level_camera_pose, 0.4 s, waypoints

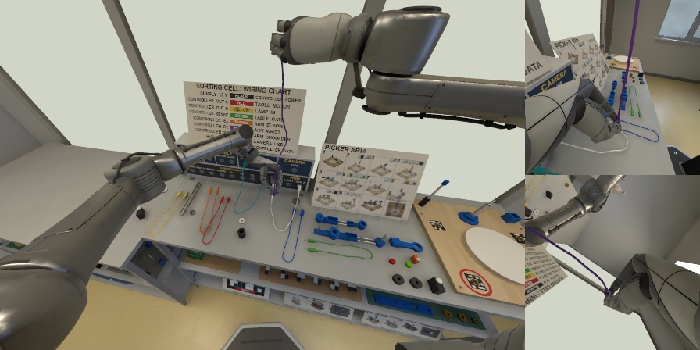R 38 61 477, -40 2 91, -92 0 -40, 0, tips 17 40 135, 17 62 136, 7 49 68, -11 46 60. L 46 519 448, 15 76 -63, -97 0 -23, 0, tips 16 -37 133, 18 -58 135, 7 -47 74, -11 -43 66. Base. Camera 1500, 0 70 72, 100 0 0
R510515369460502591408500460000t500500500i500500500m500500500r500500500 L512630362515576437403500477000t500500500i500500500m500500500r500500500 B500500500

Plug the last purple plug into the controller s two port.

R509517369461504592408499461000t504516494i503483493 L510630362516579441403502477000t503469486i506531483m500500495r500499497
